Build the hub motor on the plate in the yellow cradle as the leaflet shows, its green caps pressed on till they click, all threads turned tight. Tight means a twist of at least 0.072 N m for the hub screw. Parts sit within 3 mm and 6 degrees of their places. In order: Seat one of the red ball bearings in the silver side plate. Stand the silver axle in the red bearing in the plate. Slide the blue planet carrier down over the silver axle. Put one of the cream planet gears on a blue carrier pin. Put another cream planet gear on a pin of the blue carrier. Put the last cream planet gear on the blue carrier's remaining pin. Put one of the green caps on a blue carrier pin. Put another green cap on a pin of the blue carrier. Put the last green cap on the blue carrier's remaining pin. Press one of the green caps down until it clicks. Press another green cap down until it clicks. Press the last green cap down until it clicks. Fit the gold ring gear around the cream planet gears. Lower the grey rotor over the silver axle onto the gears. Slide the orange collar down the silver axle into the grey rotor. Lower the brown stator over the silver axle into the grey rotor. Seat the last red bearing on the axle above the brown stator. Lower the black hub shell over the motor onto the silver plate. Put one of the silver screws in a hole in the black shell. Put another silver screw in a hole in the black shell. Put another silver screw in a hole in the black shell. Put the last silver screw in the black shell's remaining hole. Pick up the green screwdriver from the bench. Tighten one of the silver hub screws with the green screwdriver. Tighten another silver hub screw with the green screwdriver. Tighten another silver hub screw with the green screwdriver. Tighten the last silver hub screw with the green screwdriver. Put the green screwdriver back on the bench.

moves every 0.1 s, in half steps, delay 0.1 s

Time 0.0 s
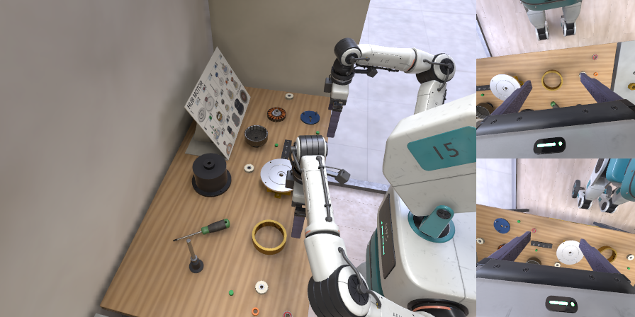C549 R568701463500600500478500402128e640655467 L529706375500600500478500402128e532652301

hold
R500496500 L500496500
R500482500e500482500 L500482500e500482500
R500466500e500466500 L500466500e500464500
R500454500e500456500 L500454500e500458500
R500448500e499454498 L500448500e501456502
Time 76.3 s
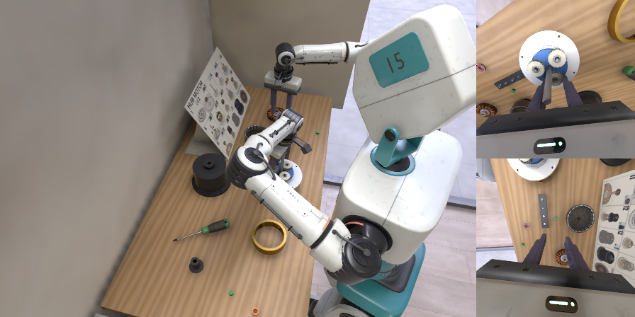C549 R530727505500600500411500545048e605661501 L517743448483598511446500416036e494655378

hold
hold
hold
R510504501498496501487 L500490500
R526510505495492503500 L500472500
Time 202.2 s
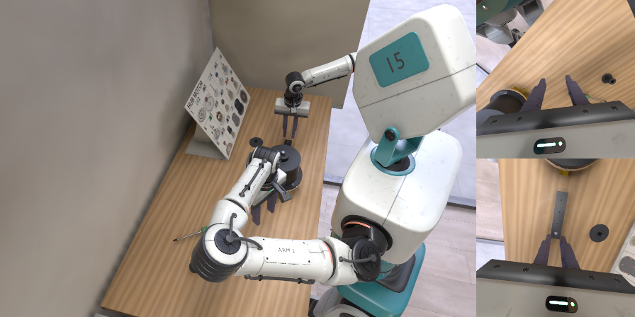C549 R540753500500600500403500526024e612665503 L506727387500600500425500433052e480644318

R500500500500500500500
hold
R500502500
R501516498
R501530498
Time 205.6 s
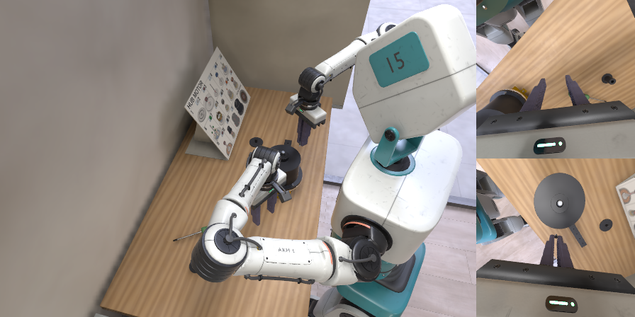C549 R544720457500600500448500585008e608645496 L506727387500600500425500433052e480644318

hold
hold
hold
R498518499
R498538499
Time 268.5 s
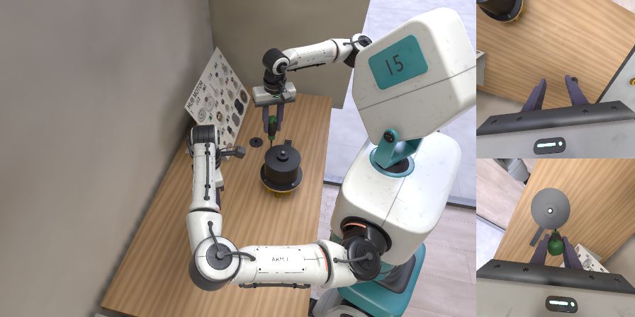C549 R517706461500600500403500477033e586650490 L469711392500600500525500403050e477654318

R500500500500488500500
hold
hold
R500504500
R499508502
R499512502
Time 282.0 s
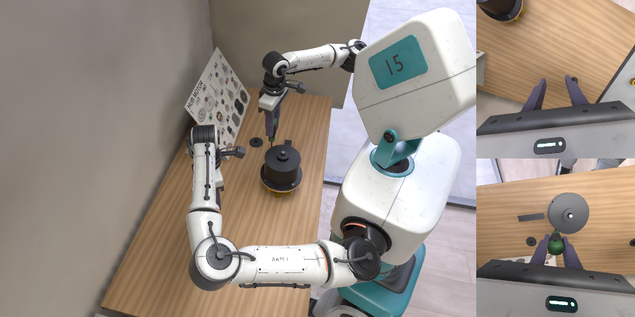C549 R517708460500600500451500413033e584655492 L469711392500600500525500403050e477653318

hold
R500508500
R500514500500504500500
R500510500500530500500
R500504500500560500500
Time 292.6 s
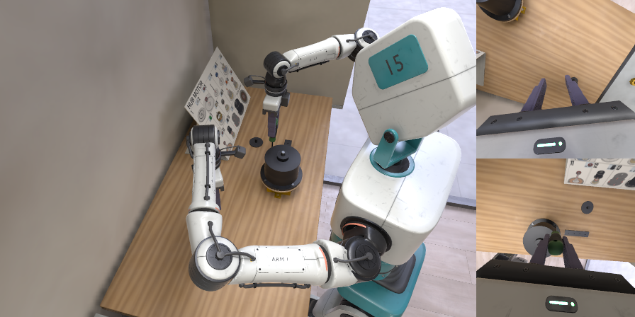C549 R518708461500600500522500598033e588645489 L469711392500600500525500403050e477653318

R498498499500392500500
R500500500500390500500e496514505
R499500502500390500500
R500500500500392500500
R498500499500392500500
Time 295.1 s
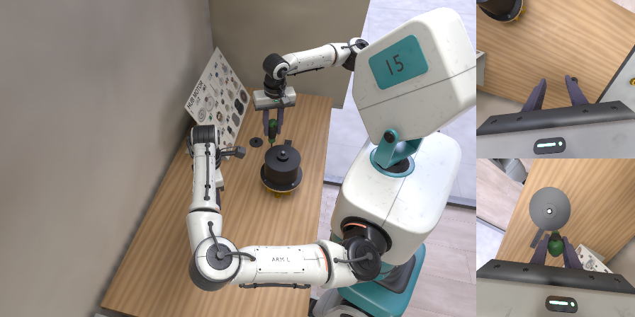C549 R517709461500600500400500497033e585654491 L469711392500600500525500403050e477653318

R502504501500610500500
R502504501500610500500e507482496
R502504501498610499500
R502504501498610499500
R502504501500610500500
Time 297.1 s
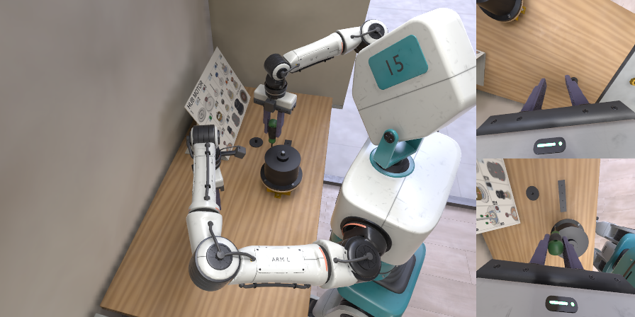C549 R518710460500600500587501451033e589635484 L469711392500600500525500403050e477654318

hold
R500496500
R500490500498494499500
R500488500498468499500
R500494500500440500500
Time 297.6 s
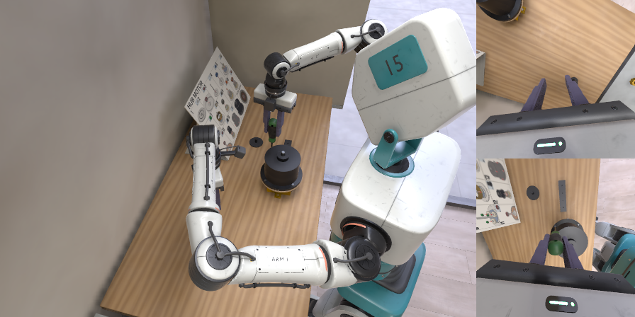C549 R518708460500600500589500455033e589635483 L469711392500600500525500403050e477654318

R500500500500416500500
R501500502500400500500
R501500502500394500500e497516510
R500500500502392501500
R500498500502390501500
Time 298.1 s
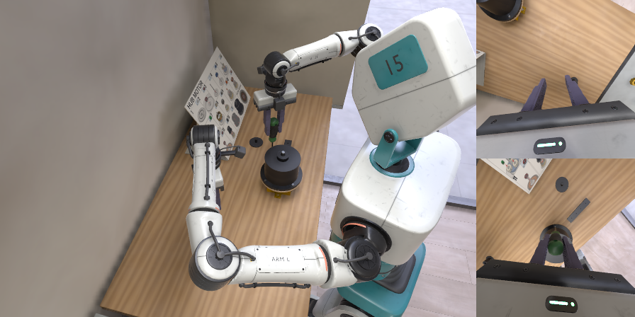C549 R518708460500600500592500540033e589640486 L469711392500600500525500403050e477653318

R499500502500392500500
R499500502498392499500
R499500502500392500500
R500500500500392500500e496514505
R500500500500392500500
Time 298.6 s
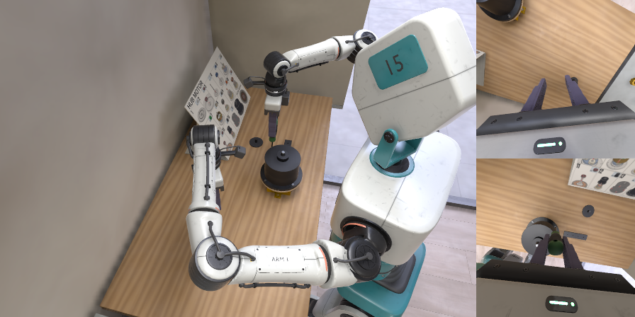C549 R518708461500600500522500598033e587646489 L469711392500600500525500403050e477653318

R498500499500392500500
R498500499500390500500
R500500500500390500500
R500500500500392500500e497512503
R498500499500392500500
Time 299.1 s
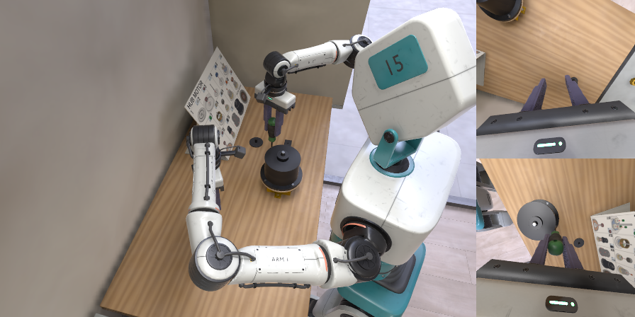C549 R518708461500600500420500560033e586651491 L469711392500600500525500403050e477654318

R498498499500392500500
R498500499500392500500
R498500499500392500500e496510501
R501500498500392500500
R501498498502394501500
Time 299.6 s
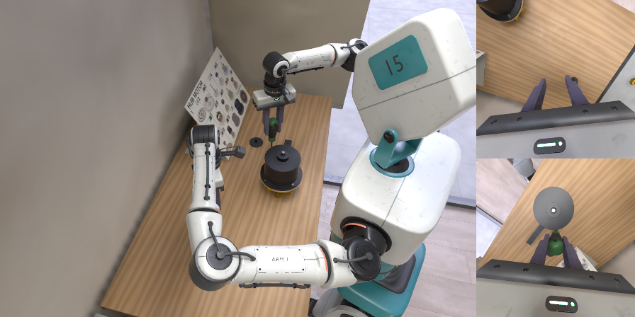C549 R517708461500600500408500461033e585655492 L469711392500600500525500403050e477654318

R500500500502406501500
R501500498501426498500
R501500498500458500500
R500500500
hold
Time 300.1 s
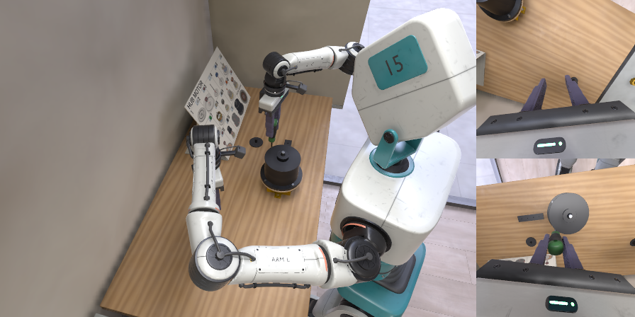C549 R517708460500600500451500413033e583658492 L469711392500600500525500403050e477654318

hold
R500508500
R500514500500504500500
R500512500500530500500
R500504500500560500500e502490499
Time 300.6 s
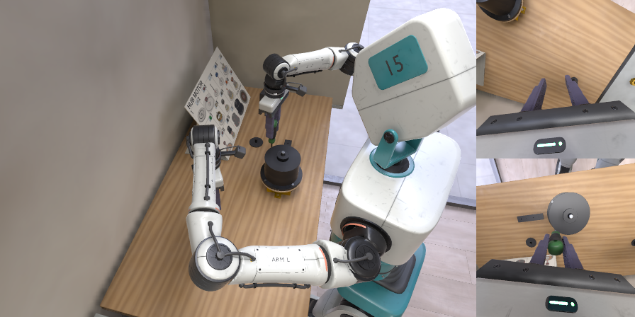C549 R517710460500600500447500415033e584658492 L469711392500600500525500403050e477654318

R500504500500584500500
R499504502498602499500
R499504502498608499500
R501504502500610500500e505484497
R502504501500610500500
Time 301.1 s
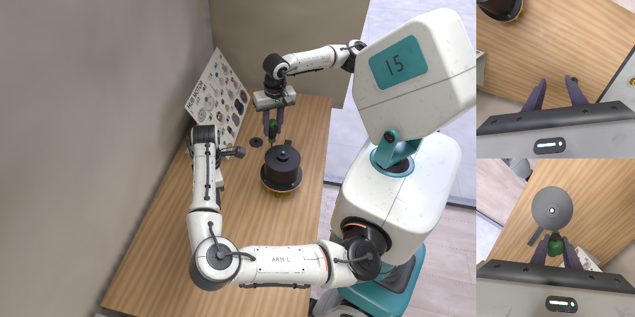C549 R517710461500600500401500487033e585656492 L469711392500600500525500403050e477654318

R502504501500610500500
R502504501500610500500
R502504501500610500500e505480495
R502504501498610499500
R502504501499608498500
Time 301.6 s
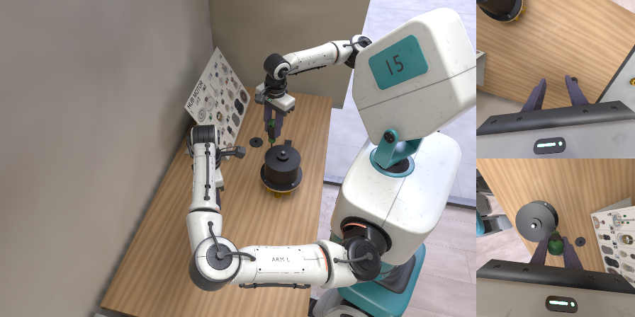C549 R518710461499600500439500579033e586651491 L469711392500600500525500403050e477654318

R502504501501608498500
R502504499501610498500e504480493
R502504499500610500500
R502504499500610500500
R501504498499610498500
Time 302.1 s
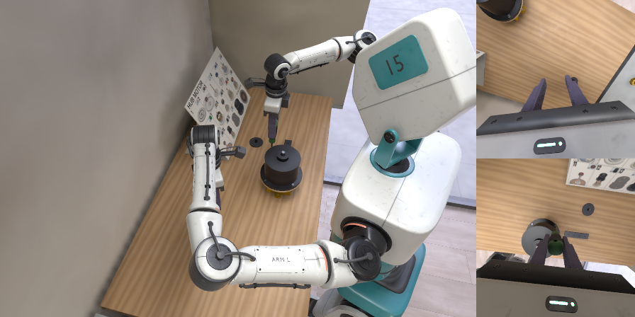C549 R518710461499600500538500593033e588646490 L469711392500600500525500403050e477653318

R501504498499608498500e501478488
R501504498501608498500
R501504496500610500500
R501504498500610500500
R501504498498606499500
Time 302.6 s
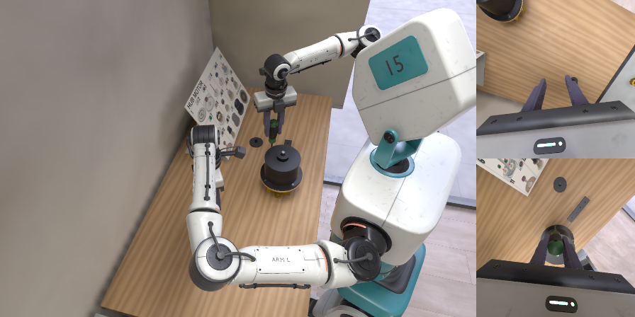C549 R518710460499600501599500514033e589641487 L469711392500600500525500403050e477654318

R500504500498594499500
R499504498498574499500e499480487
R499504498501542498500
hold
R500504500498502499500
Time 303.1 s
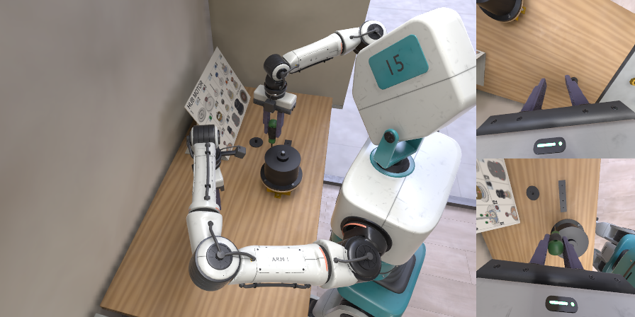C549 R518710460500600501587500451033e589636484 L469711392500600500525500403050e477653318

hold
hold
R501496498
R501490498500494500500
R501488498500470500500
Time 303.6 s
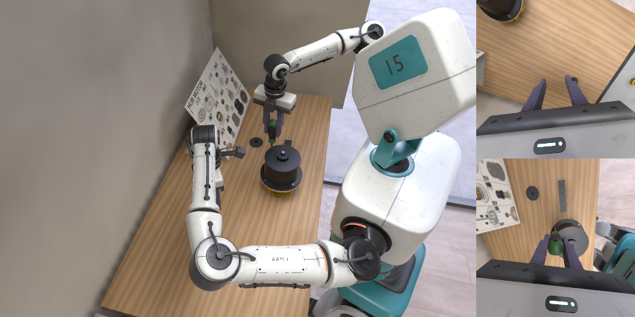C549 R518709460500600500587500451033e589636484 L469711392500600500525500403050e477653318

R502494501500440500500
R501500502500416500500
R499500502500400500500
R500500500500392500500
R500500500500392500500
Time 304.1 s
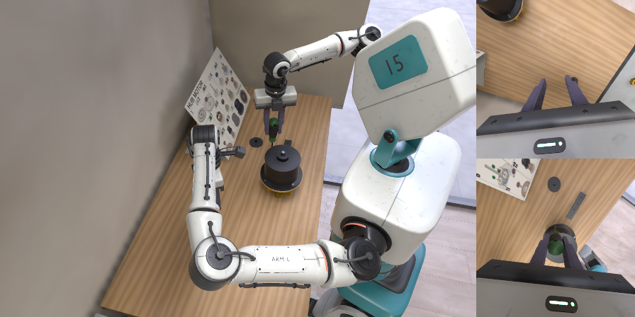C549 R518708460500600500598500521033e589640486 L469711392500600500525500403050e477653318

R501500502500392500500e498516508
R499498502500392500500
R500500500500392500500
R499500502500392500500
R499500502500392500500
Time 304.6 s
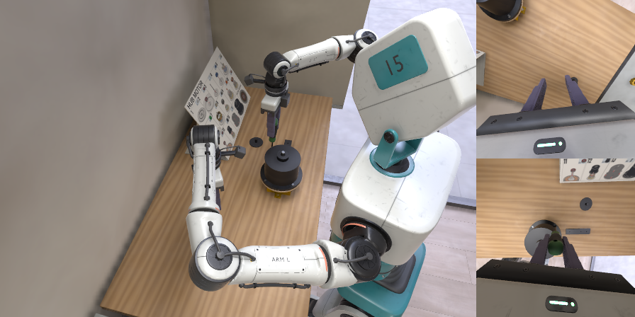C549 R518708461500600500532500595033e587645489 L469711392500600500525500403050e477654318

R498500499500392500500
R498500499500392500500e497512503
R500500500500390500500
R500498500500390500500
R498500499500392500500
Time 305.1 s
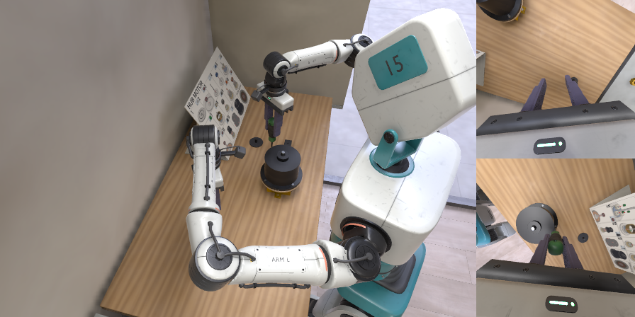C549 R518708461500600500434500575033e586650491 L469711392500600500525500403050e477654318

R498500499500392500500
R498500499500392500500e495512503
R500500500500392500500
R501500498500392500500
R499500498500392500500
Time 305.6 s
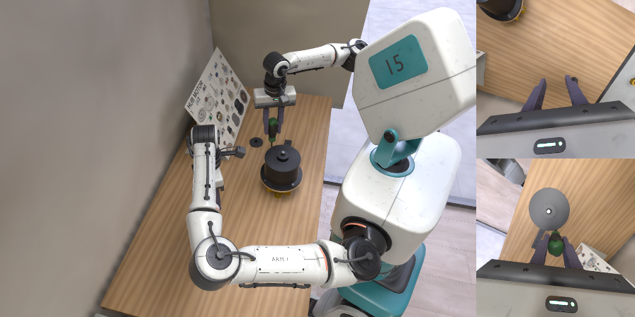C549 R518708461500600500402500481033e585655492 L469711392500600500525500403050e477653318

R499500498501394498500e494508498
R500500500502406501500
R500498500502426501500
R500498500500458500500
R501500498
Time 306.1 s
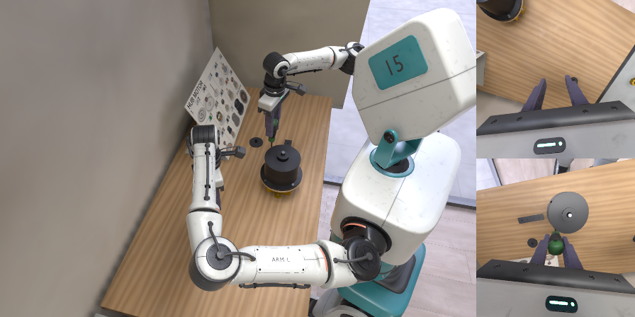C549 R517708461500600500449500414033e583658492 L469711392500600500525500403050e477654318

hold
hold
R500508500
R500514500500504500500
R499510502500526500500
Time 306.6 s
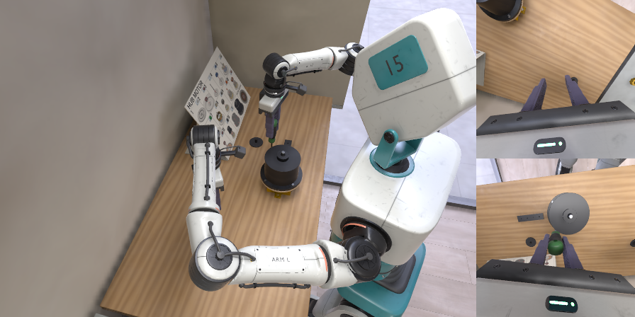C549 R517709460500600500450500413033e583658492 L469711392500600500525500403050e477654318

R500504500500554500500
R499504502500578500500
R499504502500592500500e506486500
R499504502500600500500
R501504502500600500500
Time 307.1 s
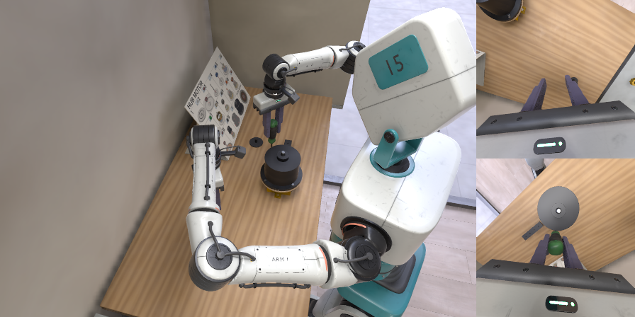C549 R517710461500600500408500461032e584657492 L469711392500600500525500403050e477653318

R501504502500600500500
R502504501500600500500
R502504501500600500500e505484497
R502504501500600500500
R502504501498600499500
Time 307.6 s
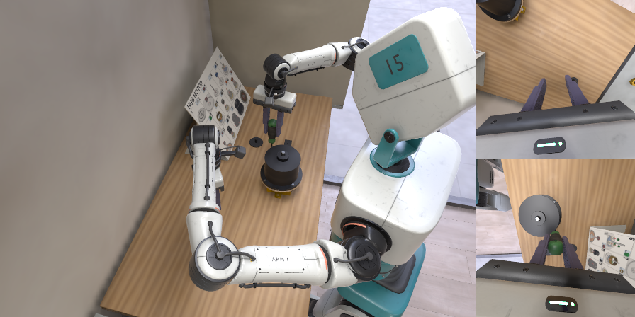C549 R518710461500600500415500552032e585654492 L469711392500600500525500403050e477653318

R502504501498600499500
R502504501499600498500e504484495
R502504499501600498500
R502504499501600498500
R502504499498600499500
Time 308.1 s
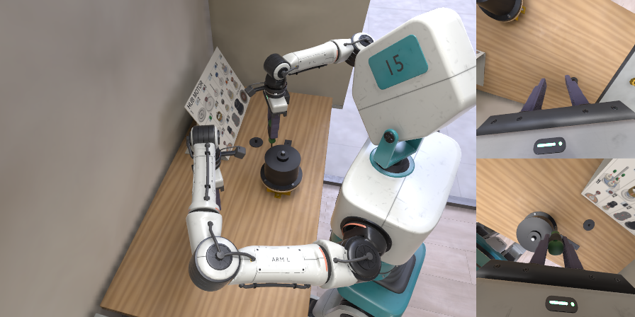C549 R518710461499600500493500600032e587649491 L469711392500600500525500403050e477654318

R502504499498600499500
R501504498499600498500e502482492
R501504498499600498500
R501504498501600498500
R501504498500598500500
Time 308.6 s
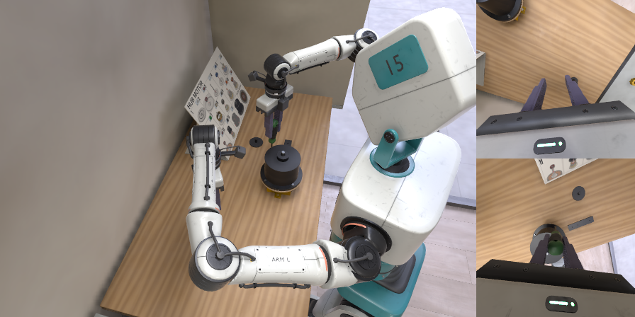C549 R518710461500600500577500563032e588645489 L469711392500600500525500403050e477653318

R501504498498596499500e505480491
R501504498498584499500
R501504498498566499500
R501504498498550499500
R501504498498538499500
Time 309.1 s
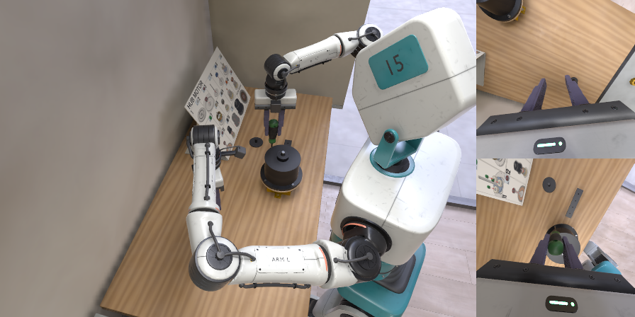C549 R518710460499600500600501493032e589640487 L469711392500600500525500403050e477653318

R501504498499522498500
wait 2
R501504498498502499500
hold
R500502500
R501488502
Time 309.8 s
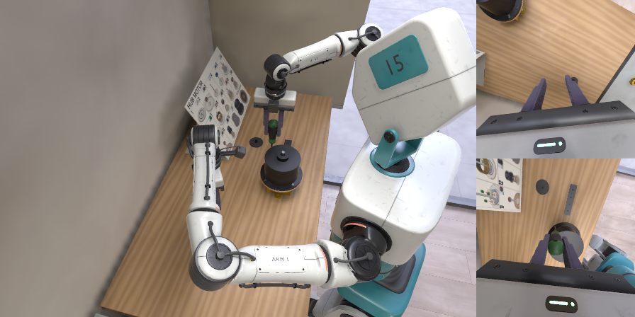C549 R518710460500600500598500479032e588639486 L469711392500600500525500403050e477653318

R503474505498498499500
R508468515500492500500
R519482522502486501500
R539494523500478500500
R558498514500470500500
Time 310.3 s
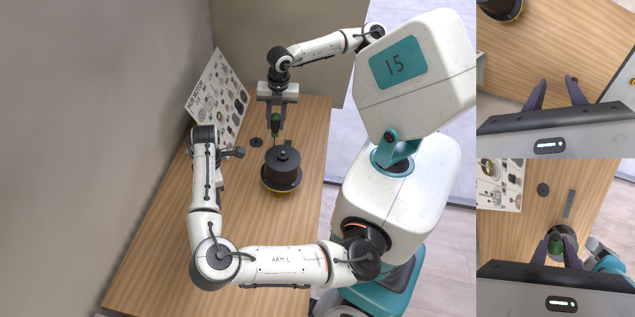C549 R521705464500600500599500487032e592639487 L469711392500600500525500403050e477653318

R574498495500466500500
R582500481501464498500
R571500470501466498500e547500511
R550500460499470498500e528494504
R526504459499478498500
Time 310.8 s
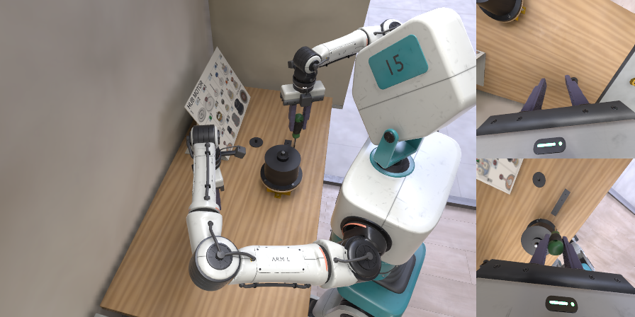C549 R540705460499600500598501519032e607640493 L469711392500600500525500403050e477654318

R506506464501482498500
R499504479500466500500
R500500494498444499500
R499500502498422499500
R499500502500408500500
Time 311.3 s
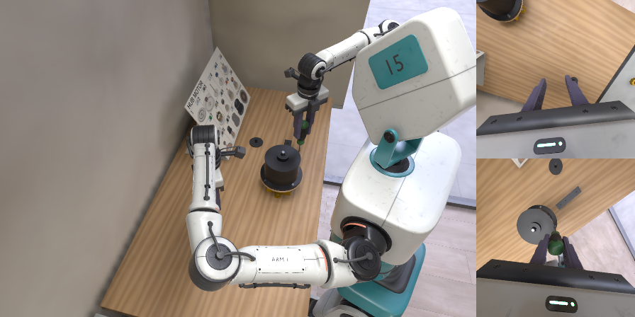C549 R542706454501600500584500555032e606641493 L469711392500600500525500403050e477653318

R499500502499402502500e496518507
R500500500500400500500
R500498500500400500500
R498500501500400500500
R498500501500400500500e495514505
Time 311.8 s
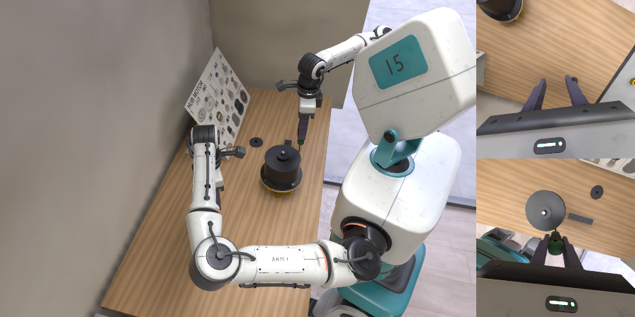C549 R542706454500600500505500600032e604647496 L469711392500600500525500403050e477653318

R500500500500398500500
R500498500500398500500
R499500502500400500500
R498500499500400500500
R498500499500400500500e493516504
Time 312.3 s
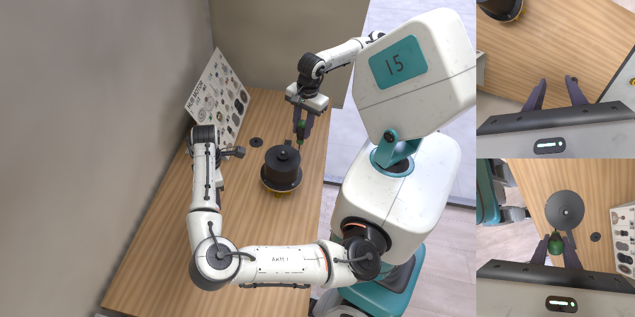C549 R542706454500600500420500560032e602652497 L469711392500600500525500403050e477653318

R498500499500400500500
R501500498500402500500
R501500498500414500500e492510500
R500500500500432500500
R500500500500460500500
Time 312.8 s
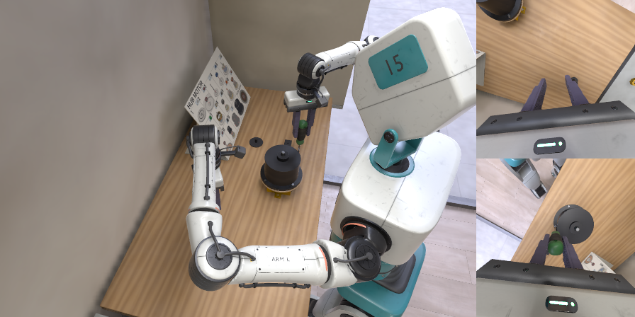C549 R541706454500600500403500477032e600656498 L469711392500600500525500403050e477653318

hold
hold
R500504500
R500508500
R499510502
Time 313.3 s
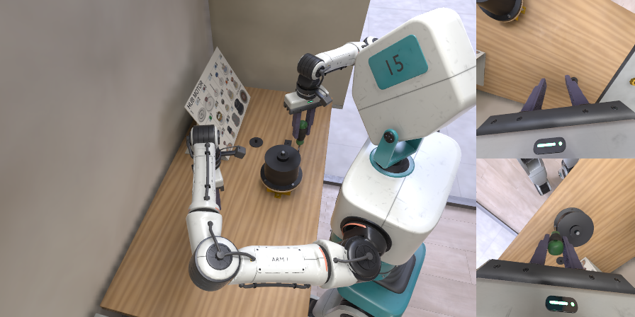C549 R541707454500600500406500466032e599657498 L469711392500600500525500403050e477653318

R500510500
R500510500
R500510500
hold
hold
R500504500500528500500
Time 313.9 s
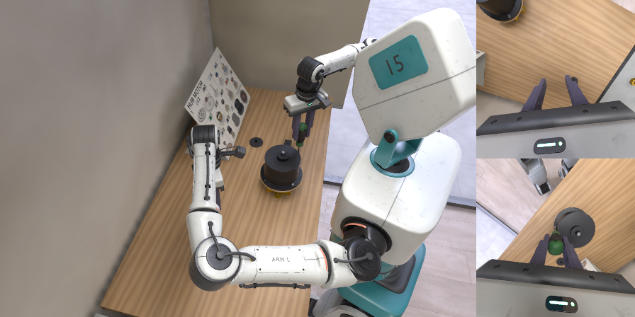C549 R541709454500600500406500466032e600659499 L469711392500600500525500403050e477653318

R500504500500560500500
R500504500500582500500e507484498
R500504500500598500500
R502504501500606500500
R502504501500606500500
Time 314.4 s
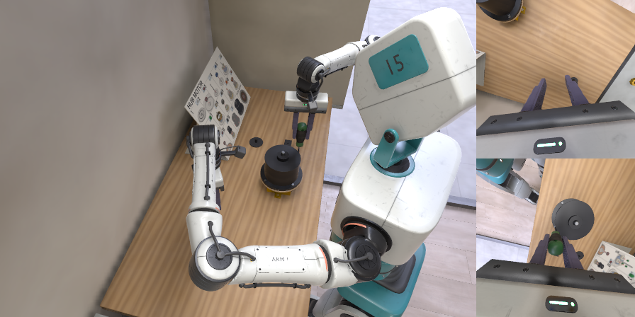C549 R541709454500600500403500524032e601656498 L469711392500600500525500403050e477653318

R502504501500606500500e509482496
R502504501500606500500
R502504501500606500500
R502504501500606500500e510480494
R502504501500606500500
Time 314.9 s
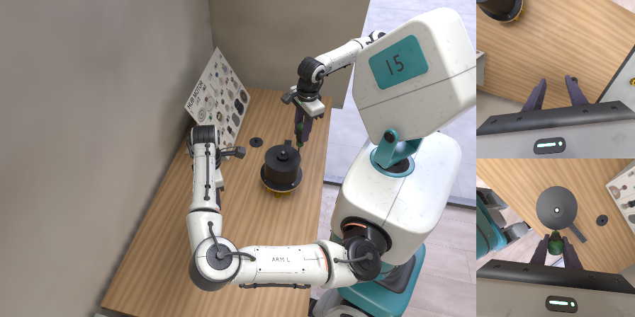C549 R542709454500600500468500595032e603651497 L469711392500600500525500403050e477653318

R500504500500606500500
R500504500500606500500e506478493
R500504500500606500500
R501504498500606500500
R501504498500604500500
